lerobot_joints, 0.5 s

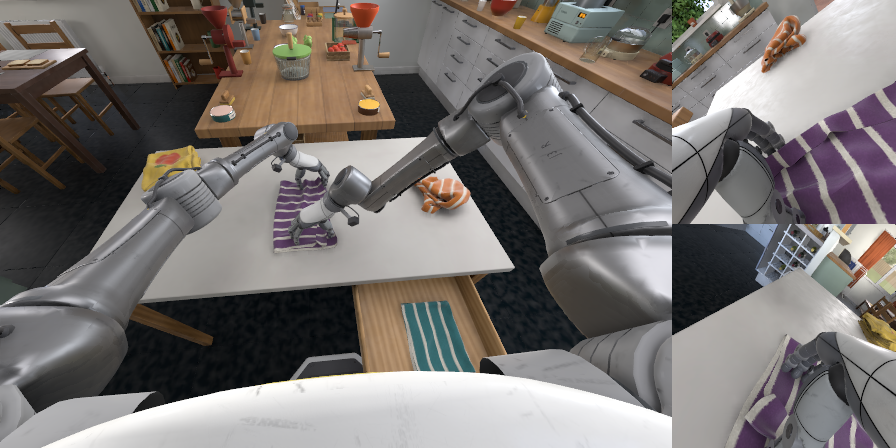R joints 91 34 -127 98 4 7 75, 527 29 816, 0 2 -100, -4 100 2, 91, tips 10 -2 134, 25 105 135, 6 106 135, -11 105 132. L joints 66 19 -54 47 94 -62 -56, 767 28 817, 1 -2 -100, -13 99 -2, 66, tips 12 -9 134, 25 -91 135, 7 -91 135, -11 -91 131. Torso joints 724. Base. Camera 129 -7 1414, 60 -5 -80, -9 -100 0
{"right_j1.pos": 90.8, "right_j2.pos": 34.2, "right_j3.pos": -126.7, "right_j4.pos": 98.4, "right_j5.pos": 3.7, "right_j6.pos": 7.1, "right_j7.pos": 75.1, "right_grip.pos": 88, "right_thumb_x.pos": 10.0, "right_thumb_y.pos": -2.2, "right_thumb_z.pos": 133.7, "right_index_x.pos": 24.9, "right_index_y.pos": 104.7, "right_index_z.pos": 135.3, "right_middle_x.pos": 6.2, "right_middle_y.pos": 105.5, "right_middle_z.pos": 135.1, "right_ring_x.pos": -11.2, "right_ring_y.pos": 105.2, "right_ring_z.pos": 131.6, "left_j1.pos": 66.2, "left_j2.pos": 19.1, "left_j3.pos": -54.1, "left_j4.pos": 47.3, "left_j5.pos": 93.5, "left_j6.pos": -61.5, "left_j7.pos": -55.8, "left_grip.pos": 64, "left_thumb_x.pos": 11.7, "left_thumb_y.pos": -8.7, "left_thumb_z.pos": 133.9, "left_index_x.pos": 24.7, "left_index_y.pos": -91.0, "left_index_z.pos": 135.3, "left_middle_x.pos": 6.7, "left_middle_y.pos": -91.4, "left_middle_z.pos": 135.3, "left_ring_x.pos": -11.4, "left_ring_y.pos": -91.4, "left_ring_z.pos": 131.1, "t1.pos": 723.7, "forward.pos": 0.0, "left.pos": 0.0, "turn_left.pos": 0.0}

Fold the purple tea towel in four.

{"right_j1.pos": 90.4, "right_j2.pos": 33.7, "right_j3.pos": -126.6, "right_j4.pos": 97.8, "right_j5.pos": 3.8, "right_j6.pos": 7.3, "right_j7.pos": 75.0, "right_grip.pos": 100, "right_thumb_x.pos": 8.6, "right_thumb_y.pos": -9.3, "right_thumb_z.pos": 133.0, "right_index_x.pos": 24.9, "right_index_y.pos": 109.9, "right_index_z.pos": 135.3, "right_middle_x.pos": 6.2, "right_middle_y.pos": 111.9, "right_middle_z.pos": 135.1, "right_ring_x.pos": -11.2, "right_ring_y.pos": 108.6, "right_ring_z.pos": 131.6, "left_j1.pos": 65.5, "left_j2.pos": 19.8, "left_j3.pos": -53.6, "left_j4.pos": 47.8, "left_j5.pos": 93.9, "left_j6.pos": -61.6, "left_j7.pos": -56.4, "left_grip.pos": 85, "left_thumb_x.pos": 10.0, "left_thumb_y.pos": 4.7, "left_thumb_z.pos": 132.9, "left_index_x.pos": 24.7, "left_index_y.pos": -99.3, "left_index_z.pos": 135.3, "left_middle_x.pos": 6.7, "left_middle_y.pos": -99.6, "left_middle_z.pos": 135.4, "left_ring_x.pos": -11.4, "left_ring_y.pos": -99.7, "left_ring_z.pos": 131.2, "t1.pos": 723.2, "forward.pos": 0.0, "left.pos": 0.0, "turn_left.pos": 0.0}
